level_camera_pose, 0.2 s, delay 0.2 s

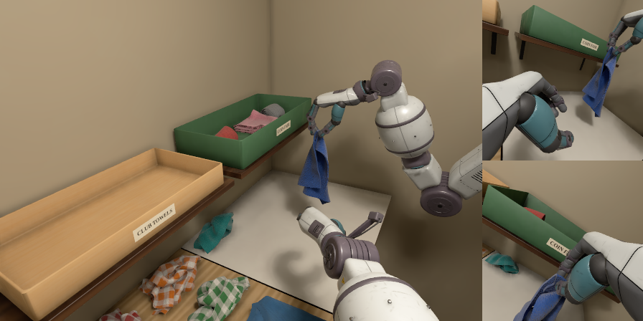R 238 343 966, -26 95 16, -80 -30 51, 3, tips 22 48 152, 30 71 154, 6 72 153. L 211 525 701, 42 60 68, 74 21 -64, 41, tips 21 -27 153, 30 -88 155, 6 -88 155. Base. Camera 1518, -2 41 91, 100 5 0
R560586492474595516420470551003t500500500i500500500m500500500 L553631425542560568574521436041t500500500i500500500m500500500 B500500500

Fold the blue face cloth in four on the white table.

R560586492474595516420470551000t500506498i500495499m500499499 L553631425542560568574521436040
